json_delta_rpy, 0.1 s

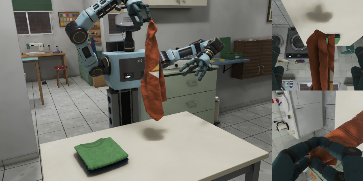R 451 -90 570, 75 13 -64, -65 6 -75, 0, tips 19 -3 131, 19 7 132, -19 -5 128, -19 -20 129. L 439 187 291, 0 -77 -64, 100 0 0, 112, tips 19 66 131, 19 -66 131, -19 -66 131, -19 66 131. Base. Camera 1395 -575 548, -87 40 -27, 42 90 -4

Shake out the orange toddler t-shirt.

{}
